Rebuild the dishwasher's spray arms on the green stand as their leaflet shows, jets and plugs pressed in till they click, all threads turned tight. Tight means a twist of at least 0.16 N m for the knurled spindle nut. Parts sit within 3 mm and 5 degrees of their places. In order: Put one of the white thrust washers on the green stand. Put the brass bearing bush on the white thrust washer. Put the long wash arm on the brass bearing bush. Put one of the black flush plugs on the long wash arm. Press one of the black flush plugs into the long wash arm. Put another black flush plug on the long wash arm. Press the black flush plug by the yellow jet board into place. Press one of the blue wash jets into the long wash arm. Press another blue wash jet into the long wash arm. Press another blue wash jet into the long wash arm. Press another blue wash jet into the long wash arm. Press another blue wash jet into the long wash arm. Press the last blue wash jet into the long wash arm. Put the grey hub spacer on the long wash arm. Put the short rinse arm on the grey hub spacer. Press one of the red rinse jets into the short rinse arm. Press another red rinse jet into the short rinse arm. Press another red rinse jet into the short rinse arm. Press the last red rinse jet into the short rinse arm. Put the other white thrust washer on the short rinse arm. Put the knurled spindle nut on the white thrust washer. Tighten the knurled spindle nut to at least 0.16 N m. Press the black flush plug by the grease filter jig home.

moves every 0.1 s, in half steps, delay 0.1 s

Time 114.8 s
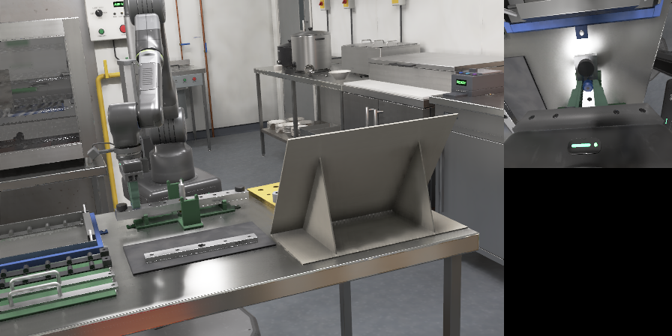C515 R415618611500600500467500595018e428491673

hold
hold
hold
hold
R500484502
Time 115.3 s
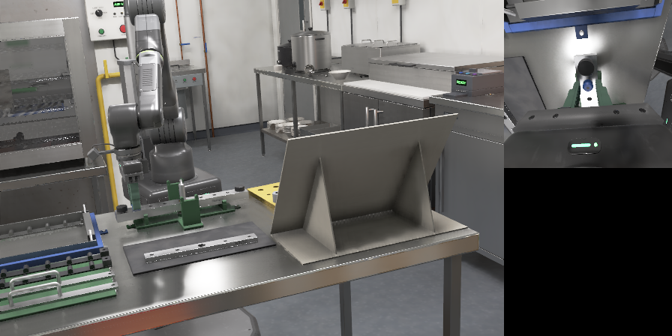C515 R415619611500600500467500595028e428492672

R503464504
R509444506
R518434511
R536438517
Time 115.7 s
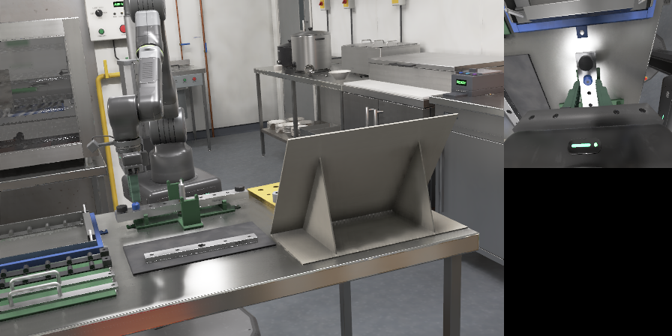C515 R416612611500600500467500595028e428489677

R554450526
R574468532
R587484537500500500507
R594498540
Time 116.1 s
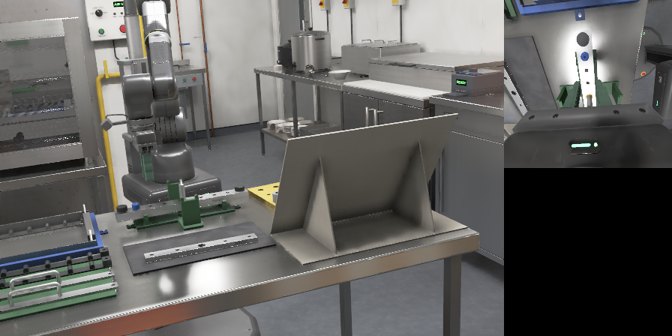C515 R428601616500600500467500595028e432485689

R596506541
R594512542
R594514540
R594516540
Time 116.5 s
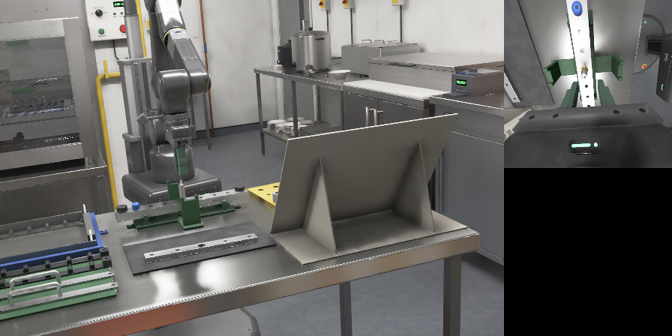C515 R449602625499600500467500595035e437483695

R596516540
R594516542
R594518542
R594518540
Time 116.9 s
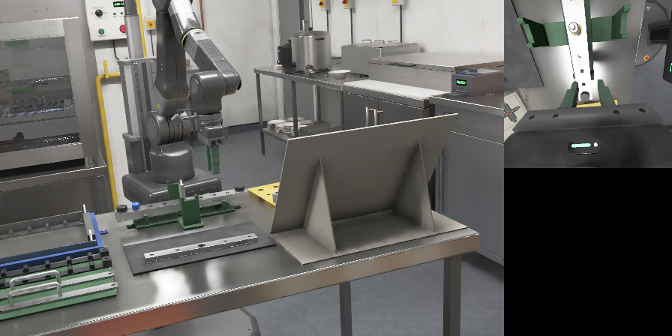C515 R470605634499600500467500595035e444484697

R594516540
R594516538
R592518538
R587518537
